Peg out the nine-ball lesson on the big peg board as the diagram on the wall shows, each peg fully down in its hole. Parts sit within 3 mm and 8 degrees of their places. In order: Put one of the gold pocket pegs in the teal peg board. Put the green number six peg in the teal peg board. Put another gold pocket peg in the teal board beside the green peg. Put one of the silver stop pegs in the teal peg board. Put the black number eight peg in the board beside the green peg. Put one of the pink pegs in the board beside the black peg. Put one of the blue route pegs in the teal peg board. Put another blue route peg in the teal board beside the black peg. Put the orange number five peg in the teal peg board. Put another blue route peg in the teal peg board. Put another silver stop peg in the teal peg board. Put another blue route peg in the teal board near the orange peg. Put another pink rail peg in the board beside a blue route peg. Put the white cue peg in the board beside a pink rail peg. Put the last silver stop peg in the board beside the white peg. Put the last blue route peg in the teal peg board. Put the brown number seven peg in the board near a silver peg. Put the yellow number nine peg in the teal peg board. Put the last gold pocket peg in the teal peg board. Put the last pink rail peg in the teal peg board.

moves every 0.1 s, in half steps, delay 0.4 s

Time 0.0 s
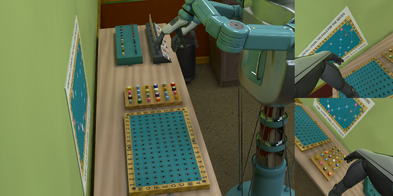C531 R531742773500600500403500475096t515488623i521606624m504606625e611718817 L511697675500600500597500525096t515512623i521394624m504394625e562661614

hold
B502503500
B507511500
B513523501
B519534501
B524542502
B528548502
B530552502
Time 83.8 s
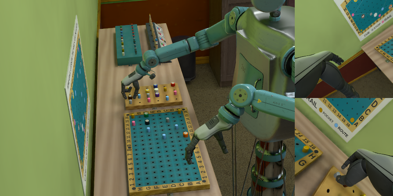C531 R459786734493600499401493491014t515526624i515567626m507543574e554720745 L532720526500600500597500526096t515512623i521394624m504394625e621676500

Rt500504500i501494500
Rt500499500i500499500
Rt500504499i500497499
R501500501t501507498i501494497m500500497
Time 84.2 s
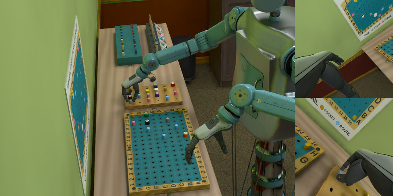C531 R459791733493600499401493491005t515531624i516559625m507543574e554722743 L532720526500600500597500526096t515512623i521394624m504394625e621676500

R500490500
R500476500t501508498i501493498m500500497
R501462496m500500497
R504456487m500500497
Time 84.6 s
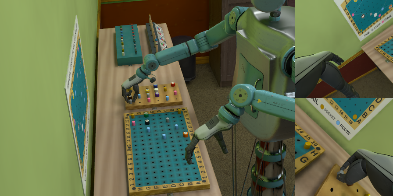C531 R459791733493600499401493491004t515532624i516558625m507543573e554722743 L532720526500600500597500526096t515512623i521394624m504394625e621676500

R507462463m500500497
R511472439
R517486414m500500497
R520496399e501526479
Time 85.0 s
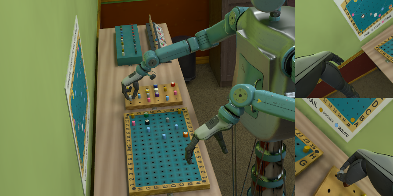C531 R459784732493600499401493491003t515532624i516557625m507544569e555719746 L532719526500600500597500526096t515512623i521394624m504394625e621676500

R522500392
R520500390m500501498
R522502392
R522500392
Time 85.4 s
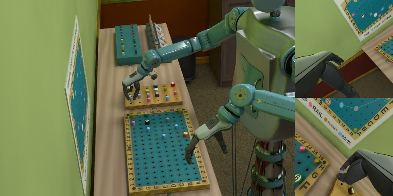C531 R462780716493600500401493491003t515532624i516557625m507544566e556723744 L532720526500600500597500526096t515512623i521394624m504394625e621676500

R522500392
R522500392
R522500392
R522500392
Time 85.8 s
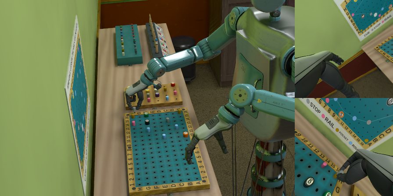C531 R466780693493600499401493491004t515532624i516557625m507545564e555731735 L532720526500600500597500526096t515512623i521394624m504394625e621676500

R522500392
R522502394e485520428
R518506407
R514512426
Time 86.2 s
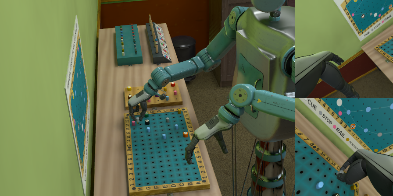C531 R471780670493600499401493491004t515532624i516557625m507545564e553738721 L532720526500600500597500526096t515512623i521394624m504394625e621676500

R511520450
R507524469
R504524484
R501520493
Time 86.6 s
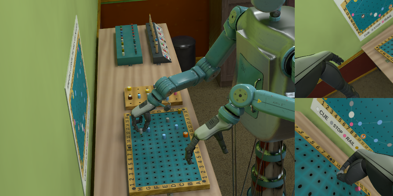C531 R474782650493600500401493491004t515532624i516557625m507545564e551742707 L532720526500600500597500526096t515512623i521394624m504394625e621677500

R500512497
R500504500
hold
hold
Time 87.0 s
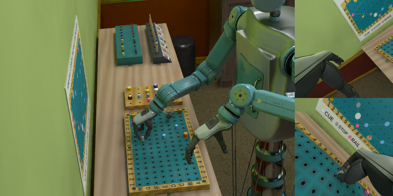C531 R475786646493600499401493491004t515532624i516557625m507545564e552743703 L532720526500600500597500526096t515512623i521394624m504394625e621677500

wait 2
R500502500
R499506499
R499508499
R499506499
R500506500
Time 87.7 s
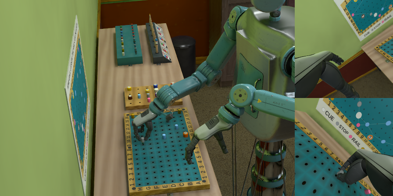C531 R475787646493600499401493491004t515532624i516557625m507545564e552743703 L532720526500600500597500526096t515512623i521394624m504394625e621677500

R500508500
R500510500
R500510500
R500508500
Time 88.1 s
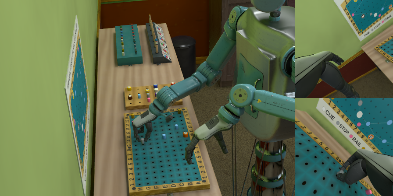C531 R475788646493600499401493491004t515532624i516557626m507545564e552743703 L532720526500600500597500526096t515512623i521394624m504394625e621677500

hold
hold
Rm500500499
R500502500t501503499i501497499
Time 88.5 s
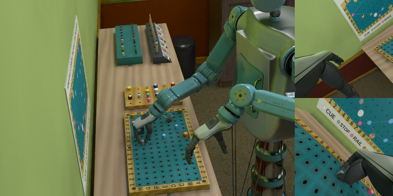C531 R475790646493600499401493491004t515532624i516557625m507545564e552744703 L532720526500600500597500526096t515512623i521394624m504394625e621677500

R500504500t500499500i500501500m500500501
R500504500m500500501
R500500500t500499500i500502500
R500492500t500498500i499502500
R501480501t500496500i499503500
R502468507t500494500i499507500m500499503
